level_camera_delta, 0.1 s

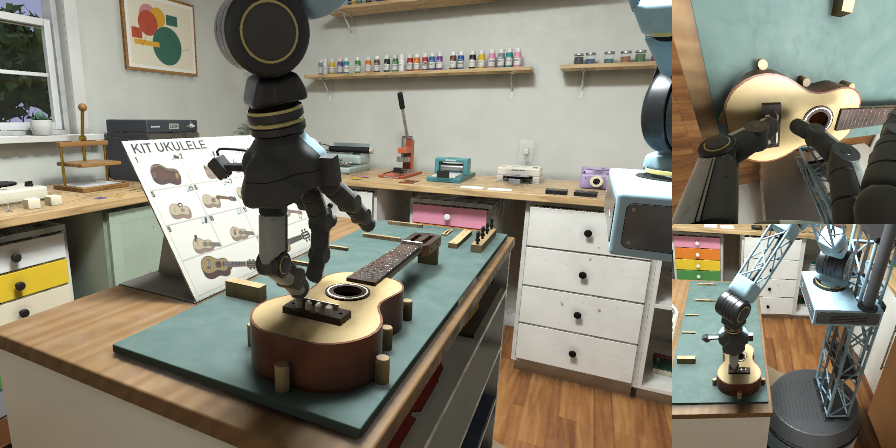R -36 187 552, 14 97 21, 45 -25 86, 13, tips 0 -19 175, 30 125 157, 0 18 178, -30 124 157. Base. Camera 307, 0 22 98, 100 -1 0

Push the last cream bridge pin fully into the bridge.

R501495500500500500518t500487501i500499500m500509500r500500500
